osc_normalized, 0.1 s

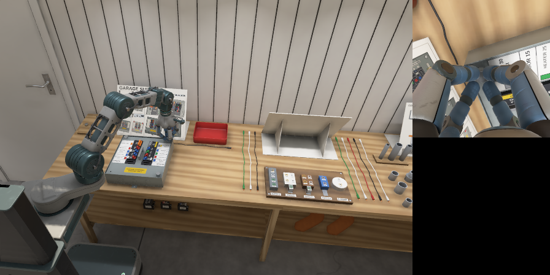R 567 -385 899, -1 1 -100, -45 89 1, 14, tips 0 -16 157, 16 0 158, 0 16 157, -16 0 157. Base. Camera -635 -696 1939, 76 6 -65, 9 -100 1

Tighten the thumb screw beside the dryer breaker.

[0.000, 0.000, -0.010, -0.004, -0.004, -0.158, 0.82, 0.000, 0.000, 0.000, 0.000, 0.000, 0.000, 0.000, 0.000, 0.000, 0.000, 0.000, 0.000, 0.000, 0.000, 0.000]
